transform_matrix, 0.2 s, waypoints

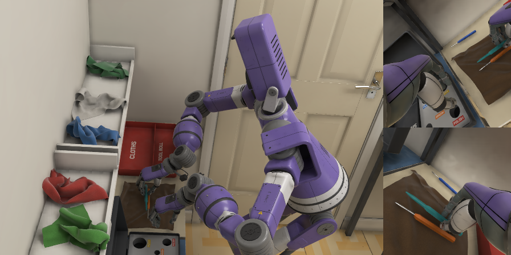R 513 -7 40, 19 2 -98, 98 9 19, 7, tips 14 34 125, 22 57 126, 4 56 126, -12 52 121. L 436 198 113, 0 0 -100, -100 7 0, 30, tips 16 -24 125, 21 -69 125, 4 -69 125, -13 -70 122. Base. Camera 472 1266 1305, -7 -80 -59, -100 1 9
right matrix: -0.095 0.977 0.193 0.513 0.995 0.093 0.018 -0.007 0.000 0.193 -0.981 0.040; gripper: 0.007; thumb: 0.014 0.034 0.125; index: 0.022 0.057 0.126; middle: 0.004 0.056 0.126; ring: -0.012 0.052 0.121
left matrix: -0.074 -0.997 -0.002 0.436 -0.997 0.074 -0.002 0.198 0.002 0.002 -1.000 0.113; gripper: 0.030; thumb: 0.016 -0.024 0.125; index: 0.021 -0.069 0.125; middle: 0.004 -0.069 0.125; ring: -0.013 -0.070 0.122
base: 0.000 0.000 0.000

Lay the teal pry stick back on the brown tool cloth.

right matrix: -0.095 0.972 0.216 0.494 0.995 0.091 0.026 -0.001 0.006 0.218 -0.976 0.034; gripper: 0.000; thumb: 0.015 0.047 0.121; index: 0.021 0.048 0.123; middle: 0.004 0.054 0.125; ring: -0.011 0.051 0.121
left matrix: -0.074 -0.997 -0.002 0.435 -0.997 0.074 -0.002 0.198 0.002 0.002 -1.000 0.113; thumb: 0.015 -0.024 0.125; index: 0.022 -0.069 0.125
